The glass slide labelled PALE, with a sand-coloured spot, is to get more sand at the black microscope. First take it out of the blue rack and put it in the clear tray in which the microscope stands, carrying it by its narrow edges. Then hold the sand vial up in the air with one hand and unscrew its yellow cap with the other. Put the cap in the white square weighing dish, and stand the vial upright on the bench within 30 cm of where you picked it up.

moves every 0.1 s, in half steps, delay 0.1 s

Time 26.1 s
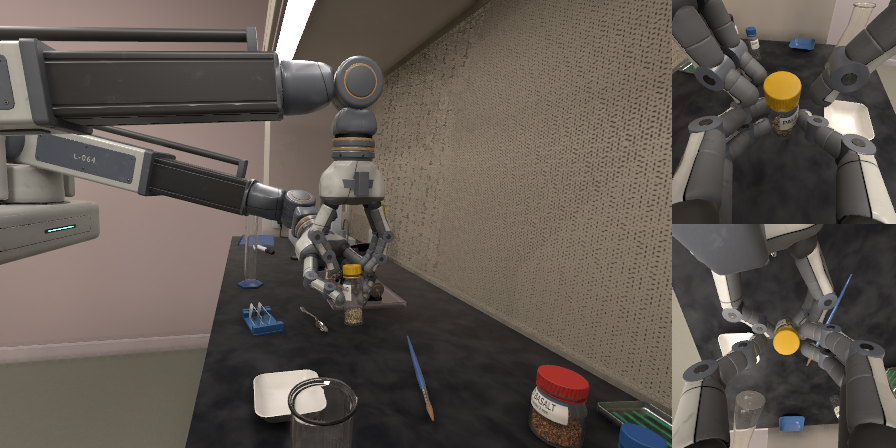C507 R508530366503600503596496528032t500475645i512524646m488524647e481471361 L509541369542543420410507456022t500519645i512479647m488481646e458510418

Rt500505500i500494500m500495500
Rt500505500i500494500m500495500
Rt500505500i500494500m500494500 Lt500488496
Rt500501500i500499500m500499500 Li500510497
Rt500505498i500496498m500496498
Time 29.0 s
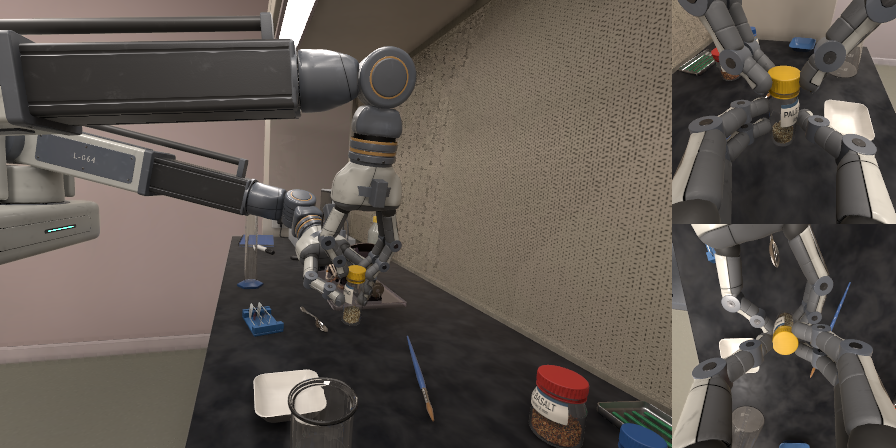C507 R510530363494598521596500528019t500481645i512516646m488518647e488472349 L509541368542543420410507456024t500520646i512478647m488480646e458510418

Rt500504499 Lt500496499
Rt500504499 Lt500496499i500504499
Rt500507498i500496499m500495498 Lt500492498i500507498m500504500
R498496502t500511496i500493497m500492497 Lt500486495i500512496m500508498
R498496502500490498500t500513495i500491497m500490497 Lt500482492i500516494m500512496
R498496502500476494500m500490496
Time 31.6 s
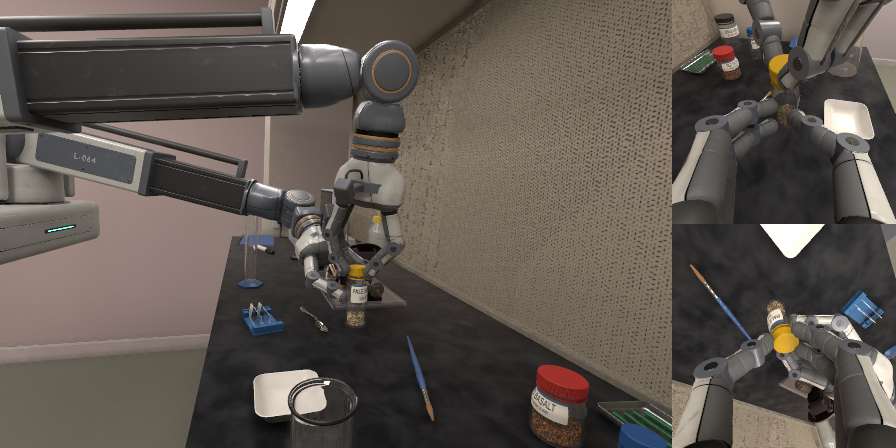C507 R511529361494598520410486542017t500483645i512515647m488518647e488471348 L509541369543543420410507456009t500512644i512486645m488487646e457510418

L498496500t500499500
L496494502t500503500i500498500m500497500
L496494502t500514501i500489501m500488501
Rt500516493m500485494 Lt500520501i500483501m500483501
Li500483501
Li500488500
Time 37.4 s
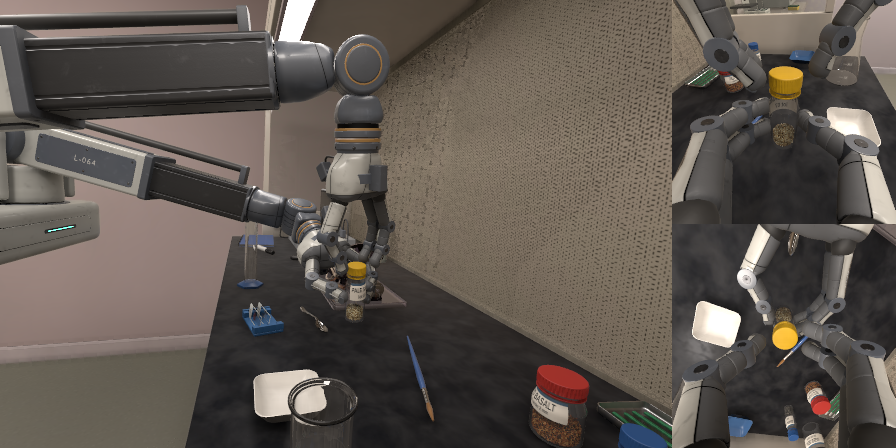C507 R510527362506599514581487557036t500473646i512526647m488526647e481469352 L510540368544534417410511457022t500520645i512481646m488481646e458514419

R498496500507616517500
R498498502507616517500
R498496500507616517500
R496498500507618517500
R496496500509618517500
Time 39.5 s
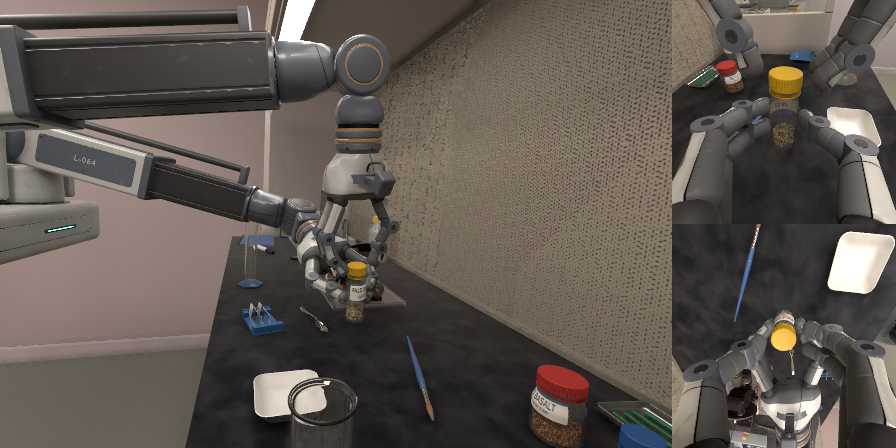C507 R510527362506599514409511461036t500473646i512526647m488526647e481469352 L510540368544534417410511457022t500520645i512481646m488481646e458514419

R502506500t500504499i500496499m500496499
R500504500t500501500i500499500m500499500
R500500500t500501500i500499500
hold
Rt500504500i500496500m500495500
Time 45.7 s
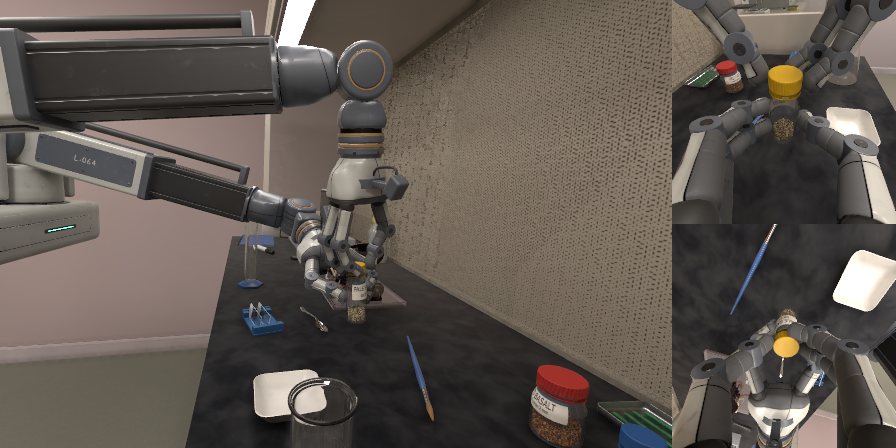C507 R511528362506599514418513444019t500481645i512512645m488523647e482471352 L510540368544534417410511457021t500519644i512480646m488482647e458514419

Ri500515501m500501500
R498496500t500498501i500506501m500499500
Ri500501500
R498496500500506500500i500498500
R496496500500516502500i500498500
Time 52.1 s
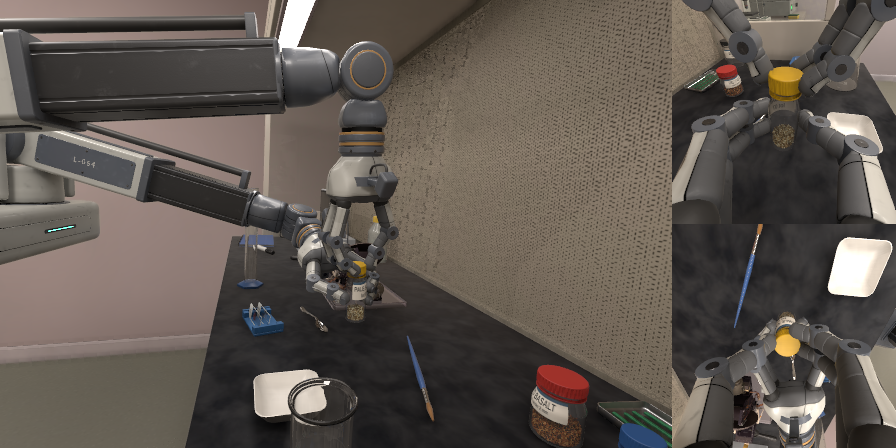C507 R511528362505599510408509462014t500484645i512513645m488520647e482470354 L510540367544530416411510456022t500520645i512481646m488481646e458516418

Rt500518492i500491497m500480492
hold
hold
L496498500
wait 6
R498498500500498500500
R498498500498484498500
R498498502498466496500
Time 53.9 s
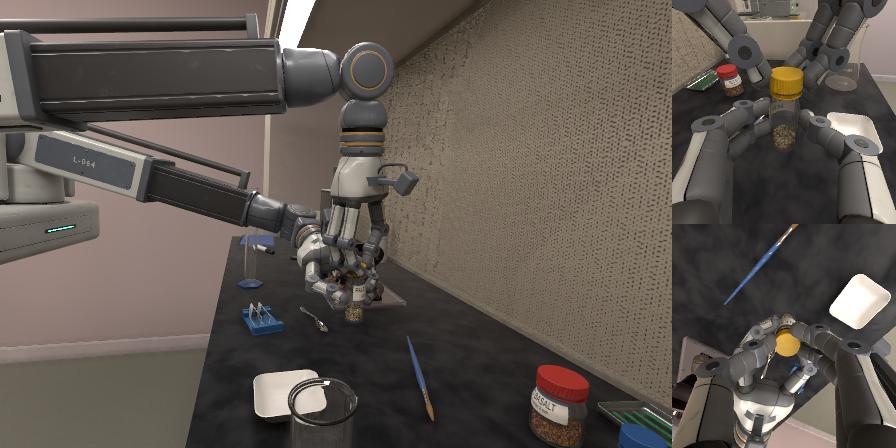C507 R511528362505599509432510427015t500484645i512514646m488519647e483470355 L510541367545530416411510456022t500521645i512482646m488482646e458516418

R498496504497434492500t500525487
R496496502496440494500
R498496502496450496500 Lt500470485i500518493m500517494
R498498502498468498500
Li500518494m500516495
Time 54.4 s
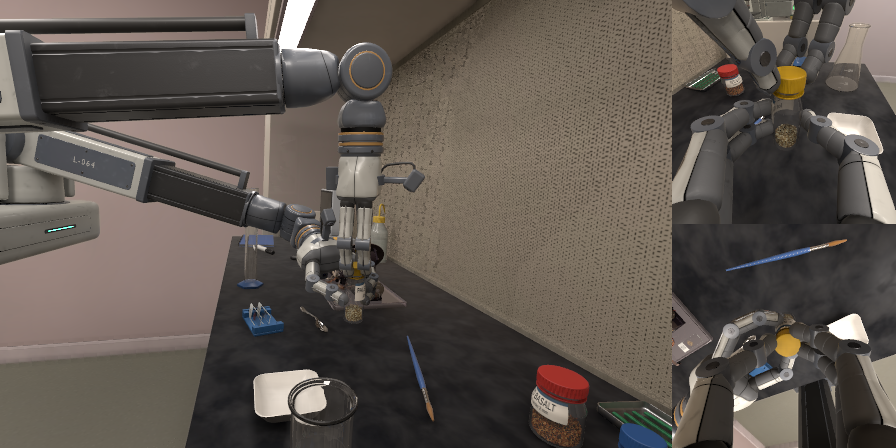C507 R511528363505599509481510402014t500485644i512513645m488520647e482470355 L510541367545530416411509455022t500523646i512483644m488484645e458516418

hold
hold
Rt500522489i500487495m500475489 Li500520493m500520493
R498496500498488498500t500517493i500492497m500481493
R498496502498466496500t500513495i500495498m500484494
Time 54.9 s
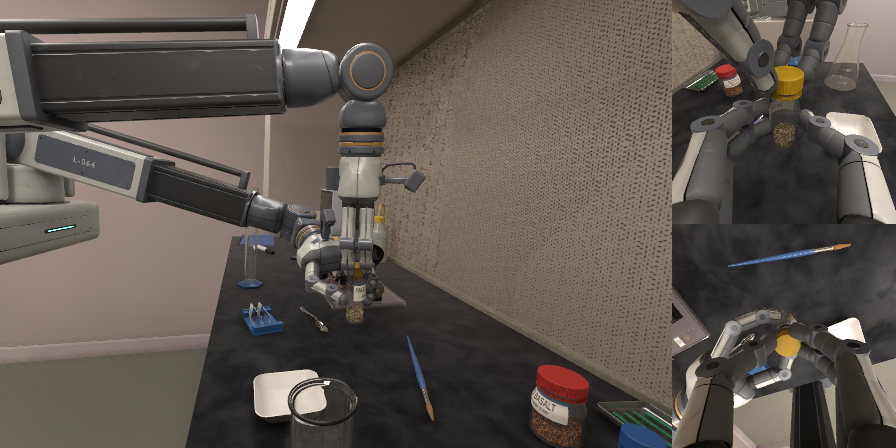C507 R511528363505599509484510402014t500485644i512512645m488520647e482470355 L510541366544530416411510456023t500521645i512481646m488481647e458516418

R496498502496436494500t500512496i500496499m500485495
R494498502495410492500t500509497i500497499m500486495
R494498502493392489500i500497499
R494496502493386487500t500511496i500496498m500485494
R494496502495386488500t500513495i500494498m500484494
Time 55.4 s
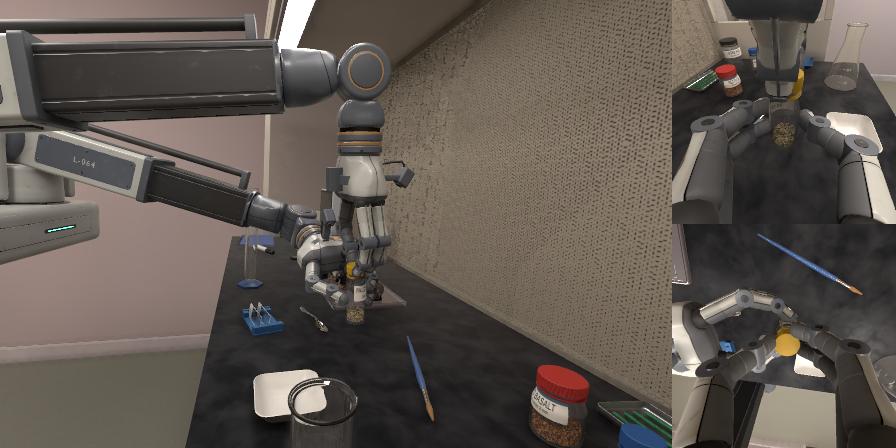C507 R510528363505599509551505414016t500484645i512514646m488520647e482470355 L510541366544530416411510456023t500521645i512481646m488481647e458516418

R494496500495386490500t500514494i500493497m500482493
R494498498493386489500t500509497i500497499m500486495 Lt500473487i500521492m500522491
R494498498493386487500
R494496498493386487500
R494496498495384488500t500511496i500495498m500485494
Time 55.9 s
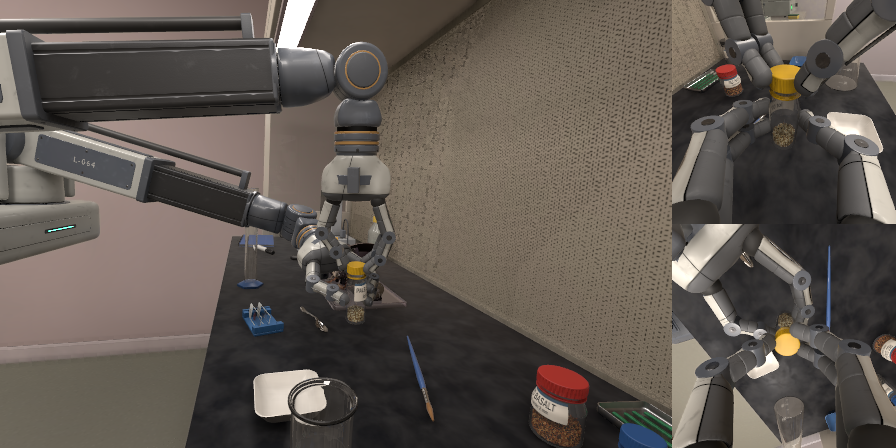C507 R509528363505599509599497486016t500484645i512514646m488520647e481470355 L510541366544530416411510456023t500521645i512481646m488481647e458516418

R496498496495384488500t500510497i500496499m500486495
R496498496495386488500
R498498496493386487500i500497499
R498496496493386487500t500511495i500495498m500485494
R498496496493386487500t500511496i500496499
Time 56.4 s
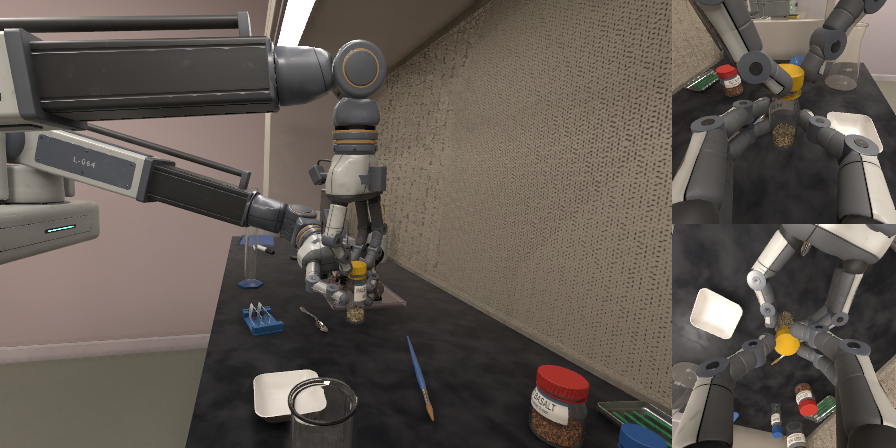C507 R509528362505599509565490576016t500484645i512514646m488520647e480470354 L510541367544530416411510456023t500521645i512481646m488481647e458516419

R500498498495386488500t500512495i500495498m500484494
R500498498495384490500t500510496i500496498m500485494
R500498498495384490500t500509497i500497499m500486495
R500496498495386488500t500511496i500496498m500485494
R502496498495386488500t500513495i500495498m500484494
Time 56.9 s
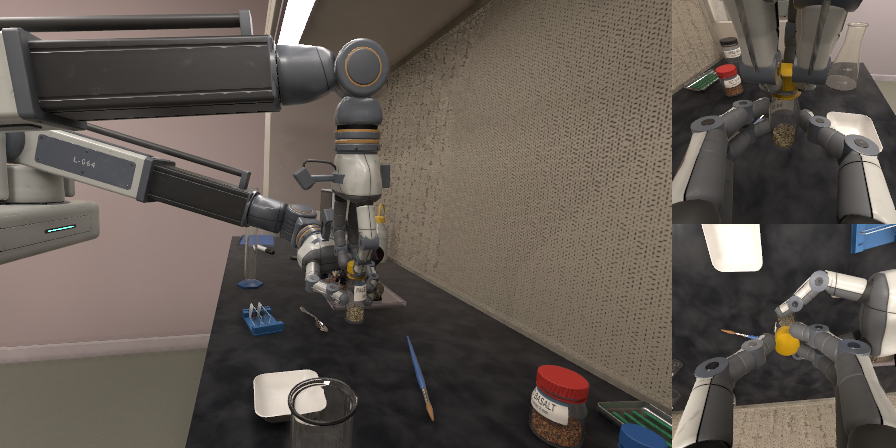C507 R509528361505599509470493595016t500484645i512513646m488520647e481470354 L510541367544530416411510456022t500521645i512481646m488481647e458516419

R502496500495390488500t500515494i500494497m500483493
R502496502495400490500t500513495i500495498m500484494
R500494502495418492500t500515494i500494498m500483493
R500492500496438494500
R498492500498462496500
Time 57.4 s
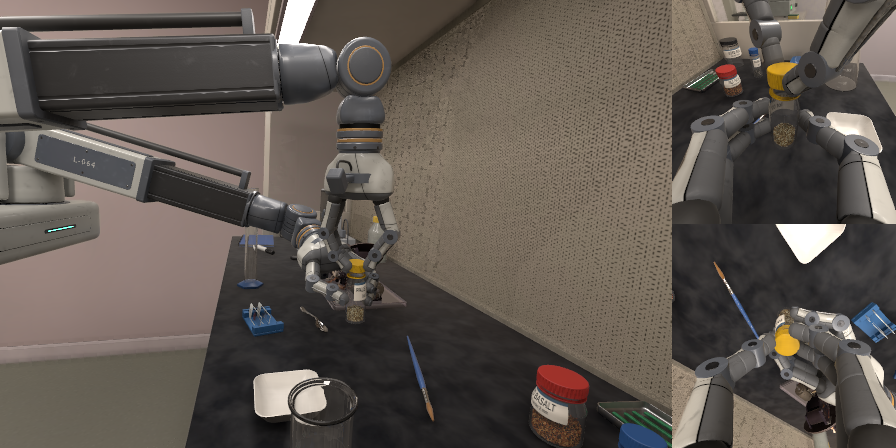C507 R510527361505599509405502531015t500484645i512513645m488519646e482469354 L510541367544530415410510457023t500521645i512481646m488481647e458516418

Rt500512495i500497499m500485494
R498496500500496500500t500510496i500499500m500486495
hold
R498498500
R496496500t500510497m500488496 L498498500t500475488i500519493m500519492
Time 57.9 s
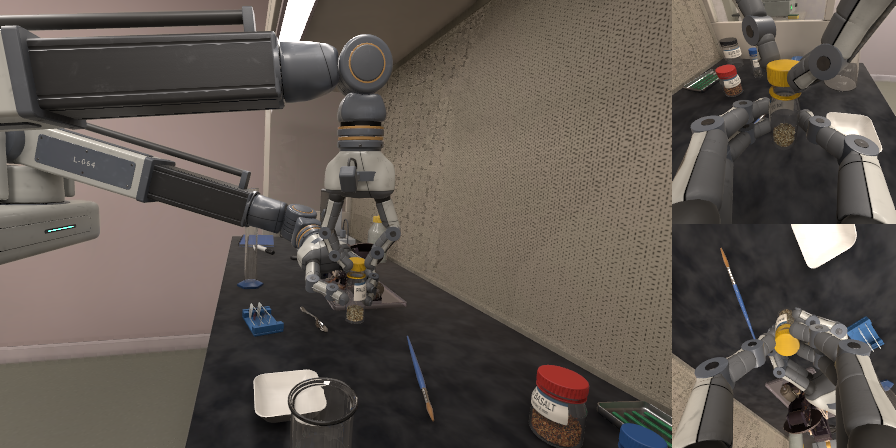C507 R511527361505599510402503520016t500483645i512513646m488519646e482469353 L510541367544530415410510457023t500521645i512481646m488481647e458516418

R494484498t500509497 L498508500t500479491i500516494m500516494
R491474491t500508497i500499500 L498520502t500482493i500514496m500514495
R476480472498504500500t500508497 L498532502498500502500t500484494i500512496m500512496
R463498455498508500500i500499500m500489496 L496540500494500502500t500485495i500511497m500511497
R460530451498520500500i500500499 L494542498490500505500t500486495i500510497m500510497
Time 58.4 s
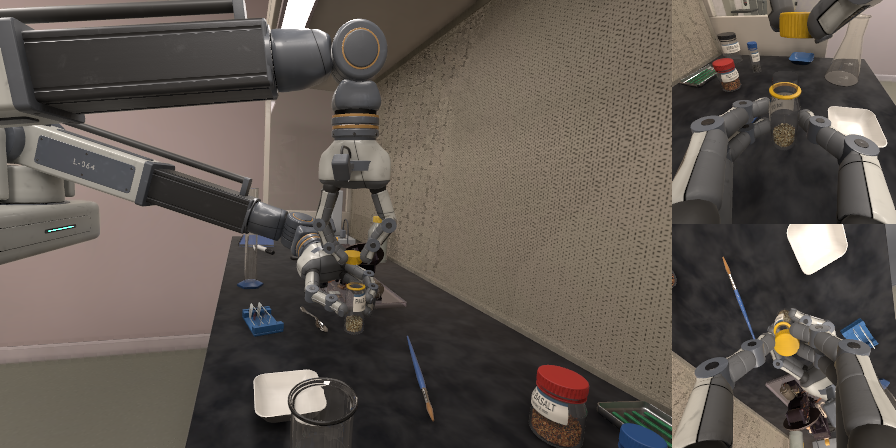C507 R508524358505599509402503522016t500483646i512514646m488519646e480466352 L510546367544529415410509456023t500521645i512481646m488481647e458520419

R463558455498532502500m500489497 L490540495487500507500t500487495
R467572459496540504500t500507498 L492530495488500505500t500488496i500509497m500509497
R467574461496540504500i500500501 L492522495490500503500
R465572461496540502500
R463570461494540500500m500490496
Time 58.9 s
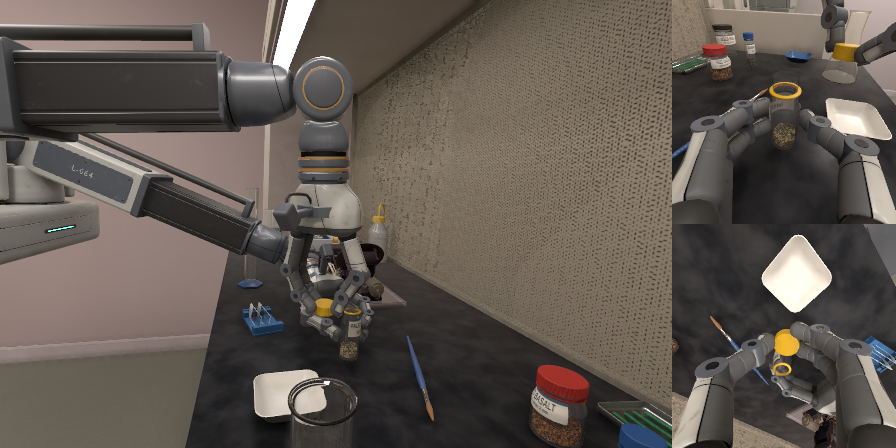C507 R499540347505600505413502549017t500483646i512514646m488520647e471478344 L509554366543523413410501456024t500521645i512481646m488481647e458531419

R464568465494536500500 L498496500
R468566472496532502500 Lt500489496i500508497m500508497
R477560480498520502500
R487550489498510500500
R494538498 Li500508498
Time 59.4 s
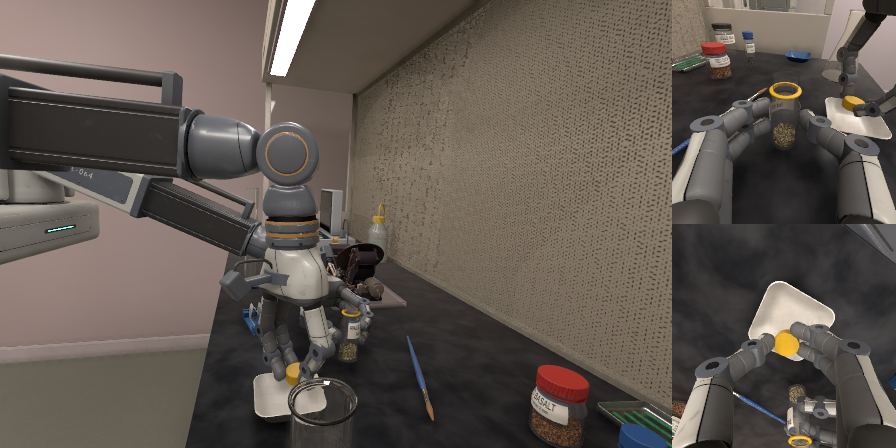C507 R492556340505600500428504569017t500483646i512514647m488520646e463493340 L509555365543523413410501456024t500522645i512481646m488480647e458532419

R498528500t500506498m500492498
R498514502t500502500m500497500
R498504500t500499500i500501500m500501500
Rt500498500i500503500m500502500
Rt500497499i500504500m500503499
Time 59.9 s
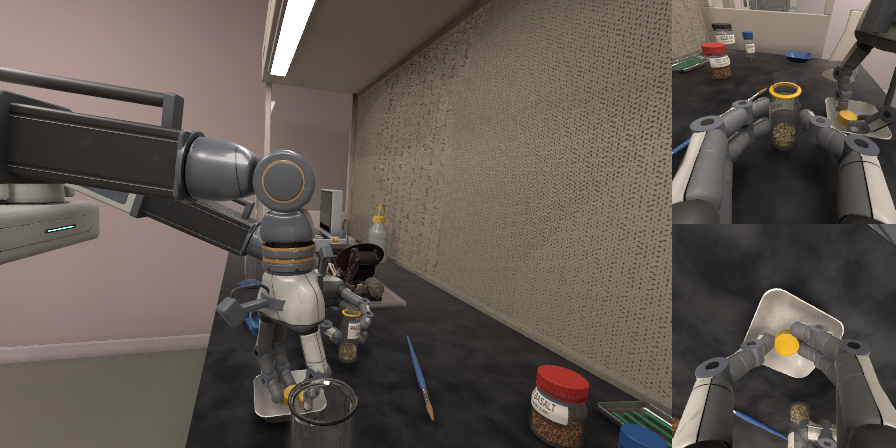C507 R492562339506600499429504570019t500482646i512514647m488521647e463498340 L509555365543523413410501456024t500521645i512480646m488480646e458532419

Rt500496500i500505500m500503500
Rt500497500
Rt500498500i500504500m500501500
Rm500498500
hold
hold
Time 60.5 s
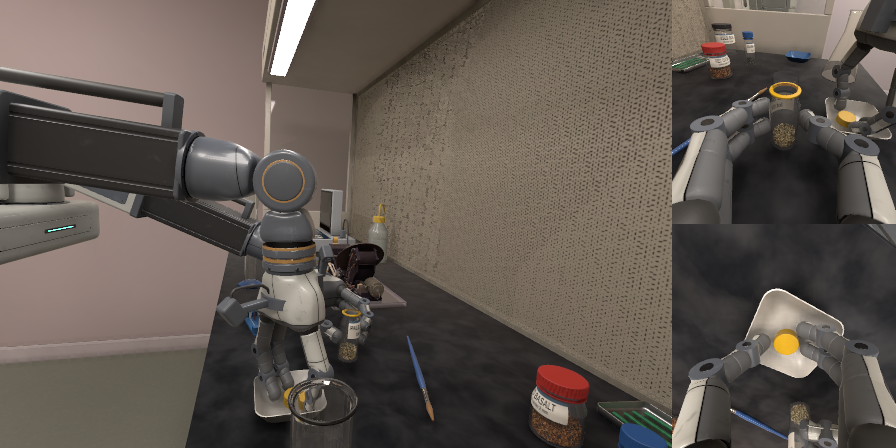C507 R492562339506600500428504570027t500478646i512521647m488523646e463498340 L509555365543523413410501456024t500521645i512480646m488480646e458532419

R498486502 L498500500
R498474502 L498506500
R498460500 L498508500
R498448500 L498508500
R496436500 L498508500
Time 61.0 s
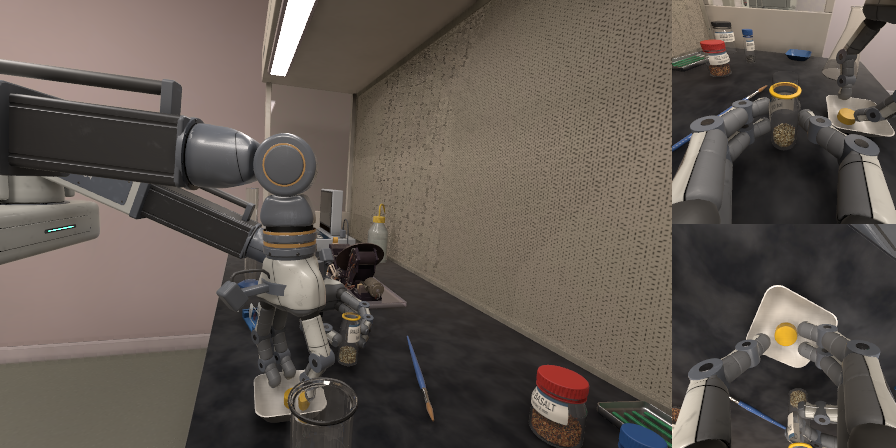C507 R492557339506600500429504570027t500477646i512521647m488522646e463495340 L509556365543523413410501456024t500521645i512480646m488480646e459533419

R496432500 L498508500498500502500
R496438500
R496446500 L498500500500500500500
R496460502
R496470502
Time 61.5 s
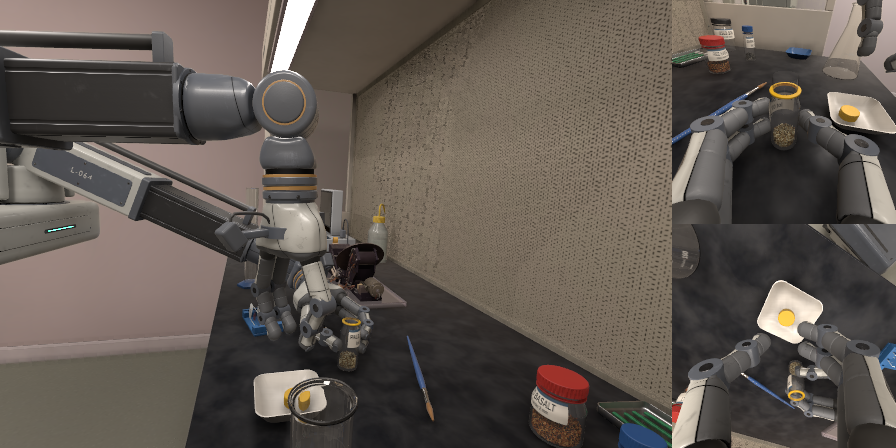C507 R491542339506600500429504570027t500477646i512521647m488522646e462483340 L509558365543522412410500456024t500521645i512480646m488480646e459535419

hold
R498492500
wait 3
L498498500
L498500500
L498502502
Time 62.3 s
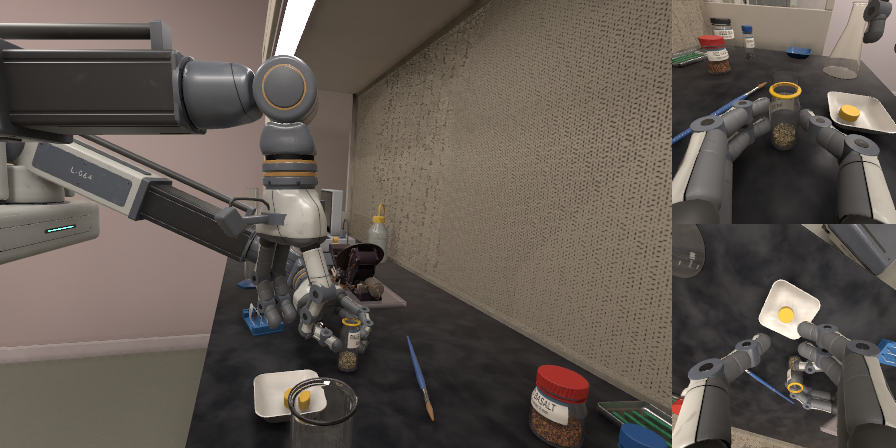C507 R491540339506600500429504570027t500477646i512521647m488522646e462480340 L509558365543523412410500456024t500521645i512480646m488480646e459535419

L498502502
hold
L498496500
hold
hold
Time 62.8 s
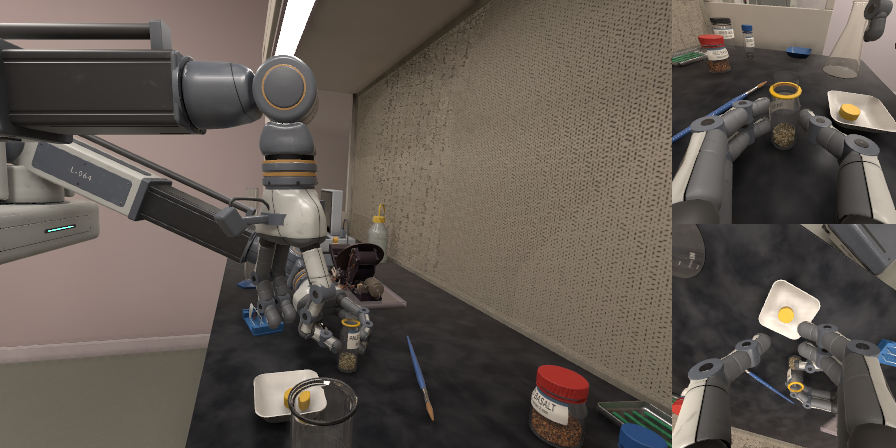C507 R491540339506600500429504570027t500477646i512521647m488522646e462480340 L509558365543522412410500456024t500521645i512480646m488480646e459535419

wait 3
Lt500494498i500505499m500504499
Lt500499500i500501500m500501500
Lt500501500i500499500m500499500
Lt500502500i500497500m500497500
Lt500503500i500496500m500496500
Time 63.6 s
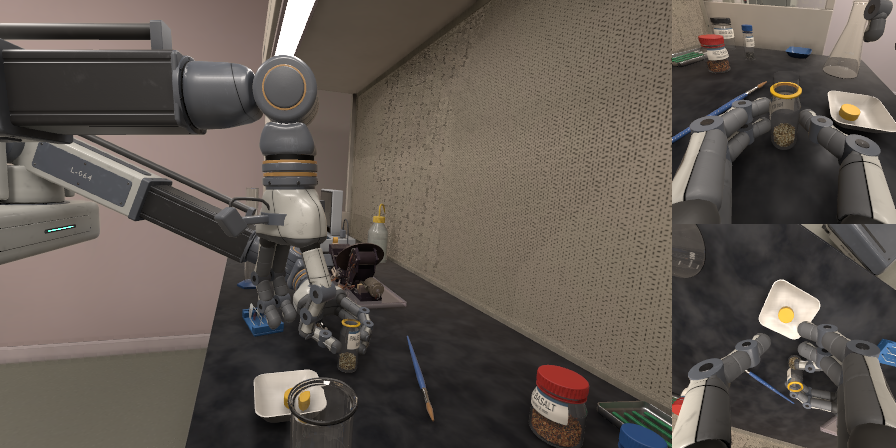C507 R491540339506600500429504570027t500477646i512521647m488522646e462480340 L509558365543523412410500456027t500523646i512479647m488479647e459535419

Lt500507500i500492500m500492500
Lt500507500i500492500m500492500
hold
hold
Lm500499500
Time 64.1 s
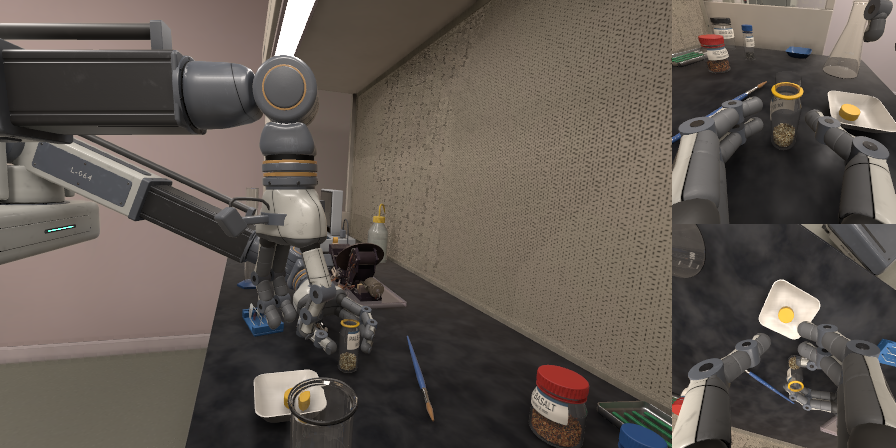C507 R491540339506600500429504570027t500477646i512521647m488522646e462480340 L509558365543523412410500456043t500531646i512471647m488471647e459535419

L496496504
L491494513
L486488525
L481480537
L481472539
L485464535
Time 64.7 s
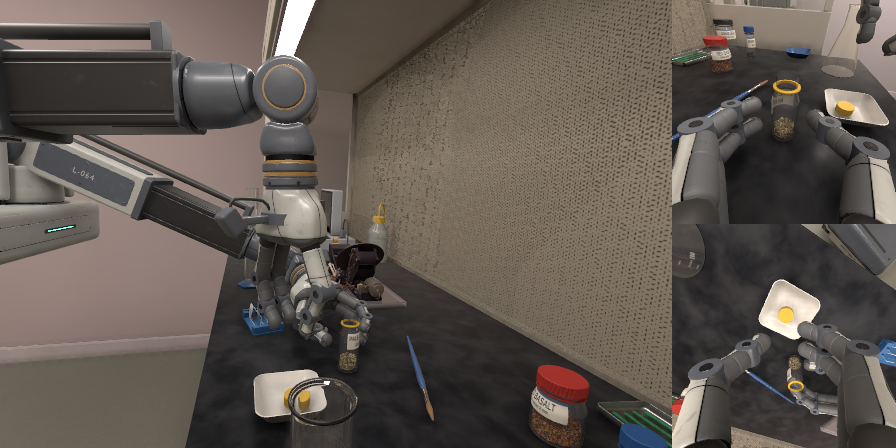C507 R491540339506600500429504570027t500477646i512521647m488522646e462480340 L507557370543523412410500456044t500531646i512470647m488470647e457533423

L490462527
L493468519
L495480512
hold
hold
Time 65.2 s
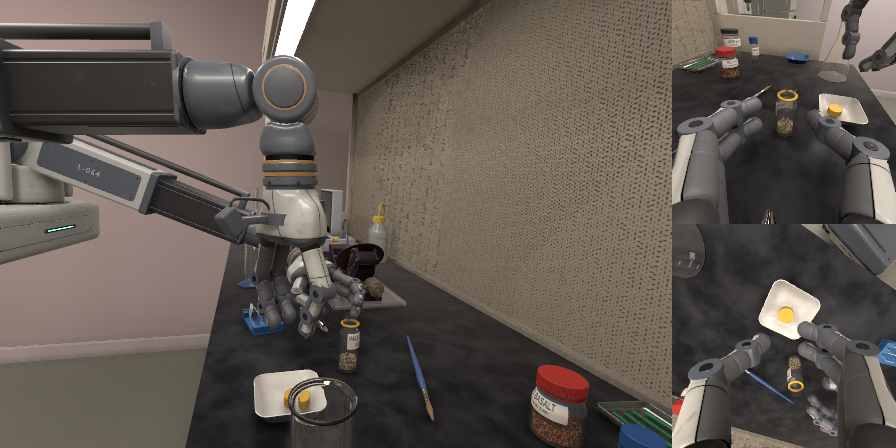C507 R491540339506600500429504570027t500477646i512521647m488522646e462480340 L504550376543523413410500456044t500531646i512470647m488470647e454527428

L498496500
hold
hold
hold
hold
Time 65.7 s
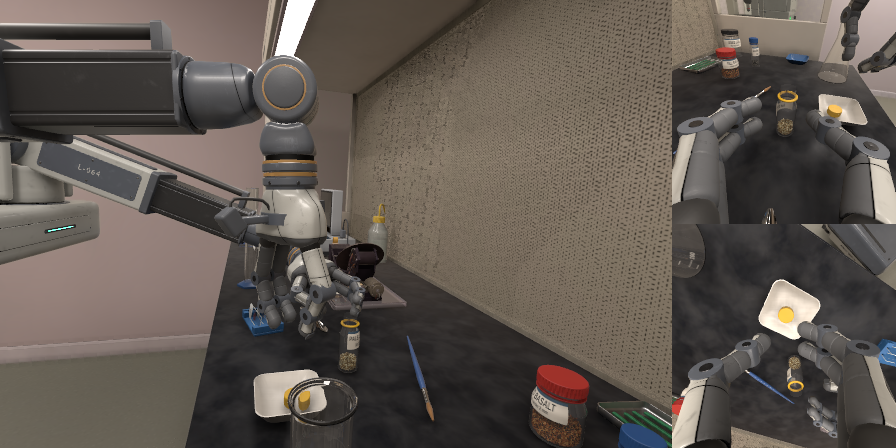C507 R491540339506600500429504570027t500477646i512521647m488522646e462480340 L504549376543523412410500456044t500531646i512470647m488470647e454527428

hold
hold
hold
hold
hold
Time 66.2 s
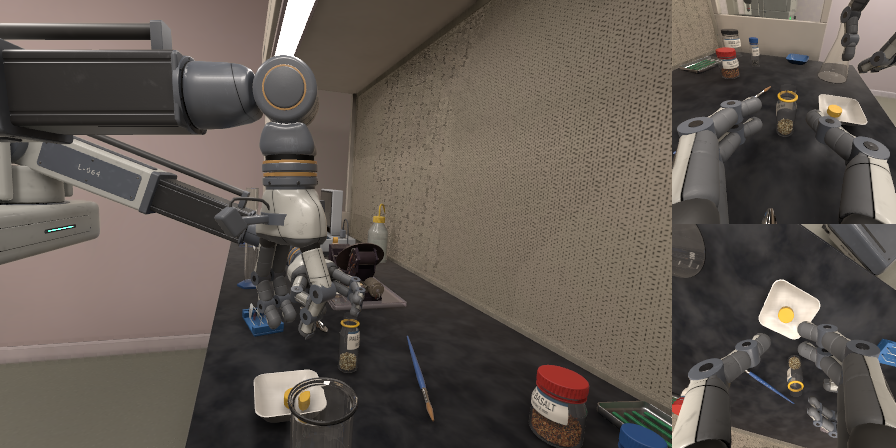C507 R491540339506600500429504570027t500477646i512521647m488522646e462480340 L504549376543523412410500456044t500531646i512470647m488470647e454527428

done
